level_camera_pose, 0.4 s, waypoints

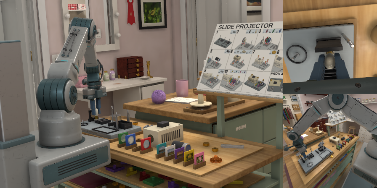R -244 418 2001, 0 100 1, 74 -1 68, 19. Base. Camera 505, -1 17 99, 100 5 0
R439605750500600501574499568019 B500500500

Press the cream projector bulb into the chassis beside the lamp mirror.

R439607750500600501574500567001 B501500500
